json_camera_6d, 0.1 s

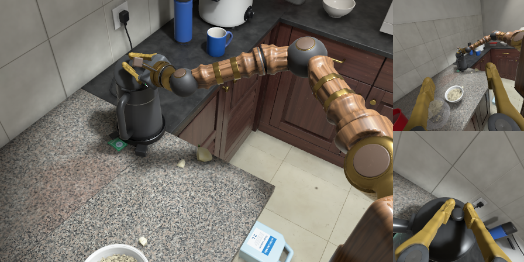R -186 -195 1051, -74 -35 58, 53 -83 17, 17. L 18 292 345, -19 -67 71, 98 -14 14, 100. Camera 921, 2 -68 -73
{"right": {"position": [-0.186, -0.195, 1.051], "rotation": [-0.422, -0.426, -0.800, 0.528, -0.833, 0.165], "gripper": 0.017}, "left": {"position": [0.018, 0.292, 0.345], "rotation": [-0.007, -0.725, -0.688, 0.981, -0.137, 0.136], "gripper": 0.100}}

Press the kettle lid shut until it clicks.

{"right": {"position": [-0.181, -0.194, 1.067], "rotation": [-0.359, -0.593, -0.721, 0.549, -0.759, 0.350], "gripper": 0.015}, "left": {"position": [0.018, 0.292, 0.345], "rotation": [-0.006, -0.725, -0.688, 0.981, -0.138, 0.137], "gripper": 0.100}}
